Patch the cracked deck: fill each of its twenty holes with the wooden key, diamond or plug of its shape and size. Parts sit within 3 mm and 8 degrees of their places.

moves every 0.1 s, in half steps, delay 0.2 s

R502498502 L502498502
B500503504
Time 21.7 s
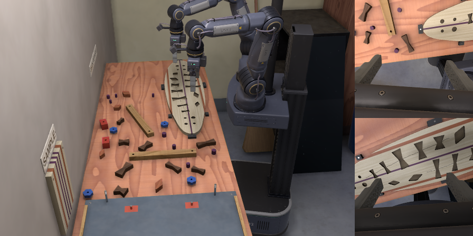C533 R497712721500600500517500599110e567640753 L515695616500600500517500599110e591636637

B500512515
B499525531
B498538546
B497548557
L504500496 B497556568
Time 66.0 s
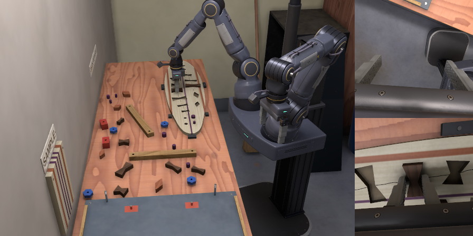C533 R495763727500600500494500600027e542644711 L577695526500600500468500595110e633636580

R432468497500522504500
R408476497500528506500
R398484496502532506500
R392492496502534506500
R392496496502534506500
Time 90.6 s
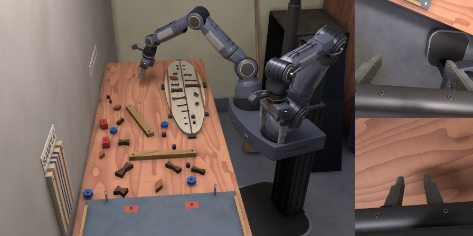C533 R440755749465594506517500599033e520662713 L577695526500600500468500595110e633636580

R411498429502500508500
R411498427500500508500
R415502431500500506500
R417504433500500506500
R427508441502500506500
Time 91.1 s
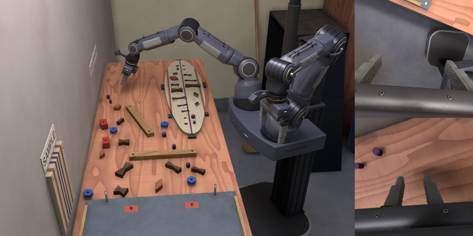C533 R417755730460591507517500599033e509675703 L577695526500600500468500595110e633636580

R445510455
R462512469500500504500
R482510486
R496506496
R500500500
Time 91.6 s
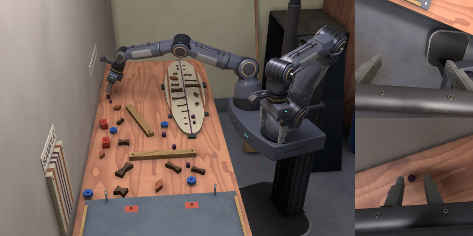C533 R402758718457590508517500599033e502689698 L577695526500600500468500595110e633636580

hold
hold
hold
R502504500
R502512500
R504528500
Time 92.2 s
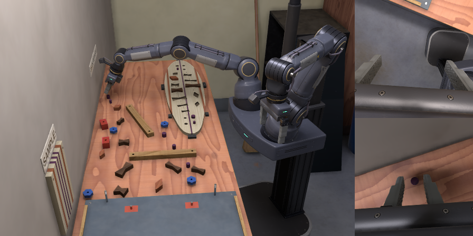C533 R401758718457590507517500599033e502689698 L577695526500600500468500595110e633636580

R504536502
R502530502
R502516500
hold
hold
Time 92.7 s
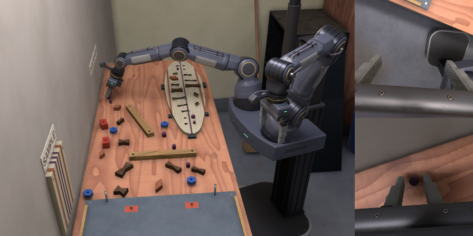C533 R401765718457590507517500599033e501692699 L577695526500600500468500595110e633636580

R502498500
R502498500500500500474
hold
hold
hold
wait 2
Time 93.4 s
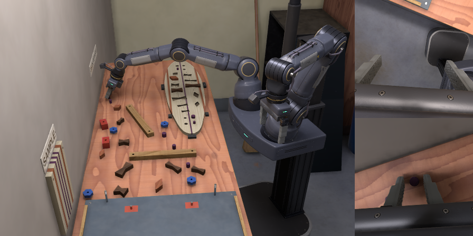C533 R402766718457590507517500599029e501692698 L577695526500600500468500595110e633636580

hold
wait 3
R502492502
R504484502
R512466510
R524452518500502500500
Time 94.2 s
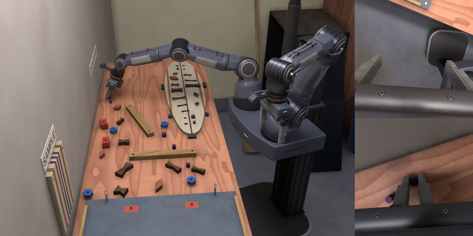C533 R401765718457590507517500599014e501691699 L577695526500600500468500595110e633636580

R543444537500506500500
R565450555500510500500
R581464569500512500500e544418511
R589478575500512500500
R591488577500514498500
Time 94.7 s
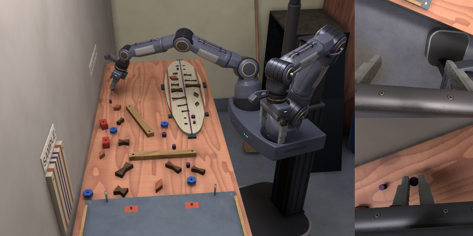C533 R412754727457590510522500598014e509673701 L577695526500600500468500595110e633636580

R593494579500514498500
R595498581500514500500
R593498579500512500500
R593498577500512498500
R593498577500514498500
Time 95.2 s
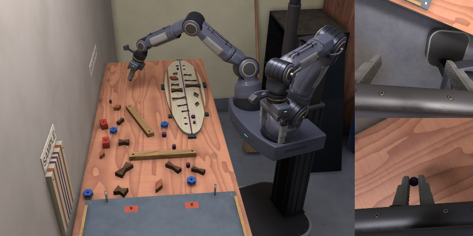C533 R435752747458590514533500594014e522659709 L577695526500600500468500595110e633636580

R595498579500514500500
R595498579500514500500
R591498577500514500500
R591498577500514500500
R595500581500514500500
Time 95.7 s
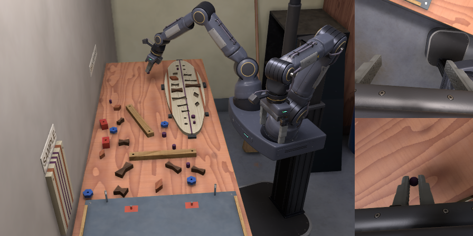C533 R458752767461590519544500590014e533652719 L577695526500600500468500595110e633636580

R595500579500512498500
R595500579500512498500
R591498575500512500500
R593500577500514500500
R595504579500514500500
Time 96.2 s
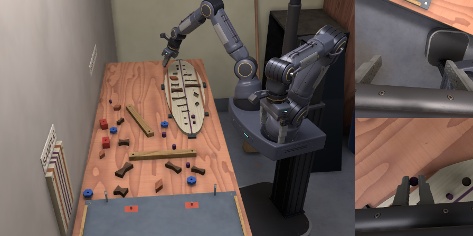C533 R482752788463590523554500584014e543649729 L577695526500600500468500595110e633636580

R585510571502512500500e516508528
R573516561502510500500
R551524543500508500500
R534524529500506500500
R516520512
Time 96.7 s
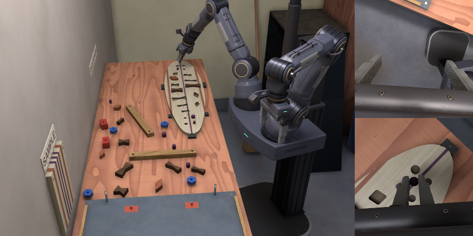C533 R501754805466590527562500578014e548650735 L577695526500600500468500595110e633636580

R506512502
hold
hold
hold
hold
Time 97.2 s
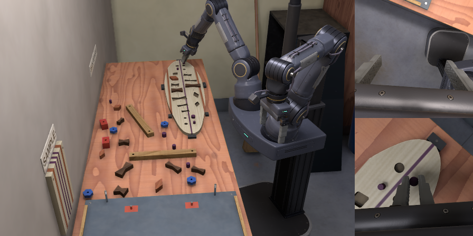C533 R506758808467590528564500577014e547653739 L577695526500600500468500595110e633636580

R500506500
R500514498
R500518498
R500514498
R500514502
R500514502
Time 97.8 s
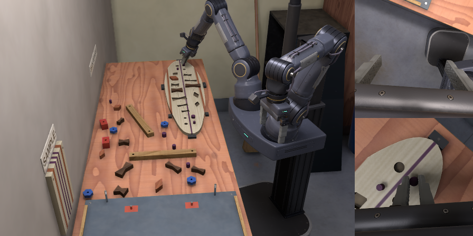C533 R505761808467590528564500577014e547654740 L577695526500600500468500595110e633636580

hold
hold
hold
R500508502
R498514502
R498516502
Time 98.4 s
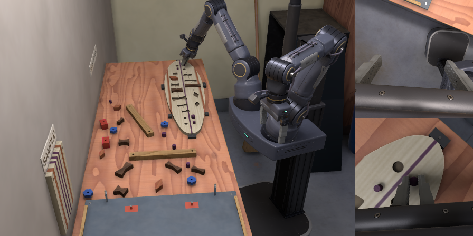C533 R505763808467590528564500577014e546655741 L577695526500600500468500595110e633636580

R500520502498500500500
hold
hold
hold
R502510500
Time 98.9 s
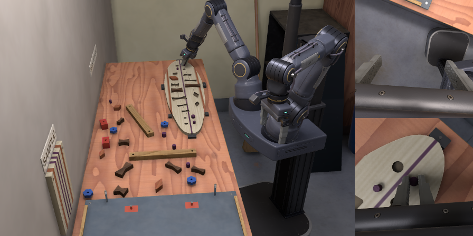C533 R505764809466589528564500577014e546656742 L577695525500600500468500595110e633636580

R502500498498500498510
R504498498498500498508
hold
R502498498500500500500
hold
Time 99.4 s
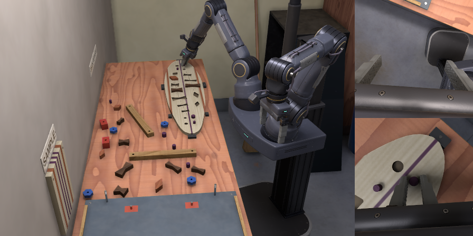C533 R505764808466590528564500577024e546655741 L577695526500600500468500595110e633636580

R502498500
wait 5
R502494498
R500488498
R494476492
R484466484500498500506
